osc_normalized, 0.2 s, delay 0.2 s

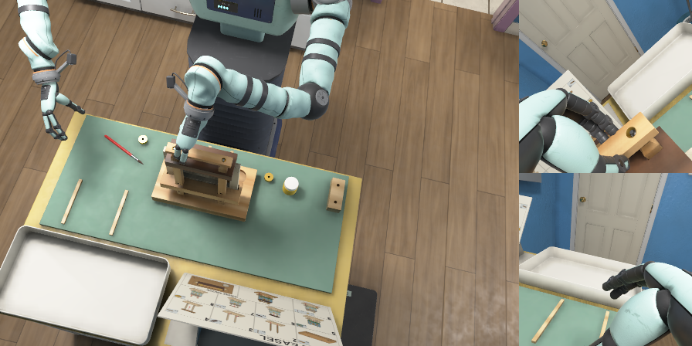R 493 -353 221, 19 59 -79, 98 -15 13, 79, tips 13 -7 104, 20 85 105, 5 85 105. L 543 -31 322, 0 -11 -99, -100 0 0, 19, tips 13 -22 104, 20 -54 105, 5 -54 105. Base. Camera 999 161 1312, -41 -1 -91, -21 97 9

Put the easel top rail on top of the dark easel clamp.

[0.000, 0.000, 0.000, 0.000, 0.000, 0.000, -0.98, 0.000, 0.000, 0.000, 0.000, 0.000, 0.000, 0.000, 0.000, 0.000, -0.004, -0.003, -0.053, 0.000, 0.000, 0.000, 0.89, 0.000, 0.000, 0.000, 0.000, 0.000, 0.000, 0.000, 0.000, 0.000, 0.000, 0.000, 0.000]
